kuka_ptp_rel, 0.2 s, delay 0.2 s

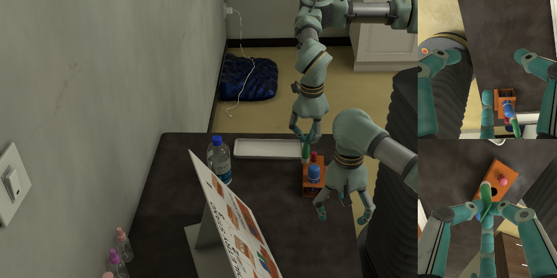R joints 94 16 -94 98 -120 105 63, 476 -20 150, 0 0 -100, -97 26 0, 6, tips 0 -14 147, 7 5 146, -8 5 146. L joints 85 51 -82 110 -131 116 32, 468 262 149, 0 0 -100, 98 21 0, 80, tips 0 49 147, 41 -24 146, -41 -24 147. Torso joints 266. Base. Camera 776 1026 978, -2 -80 -60, -99 8 -8

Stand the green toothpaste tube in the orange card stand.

R: PTP_REL {A1 -0.21, A2 -0.21, A3 -0.07, A4 0.12, A5 -0.17, A6 -0.14, A7 0.40}
R: GRIP(0.0)
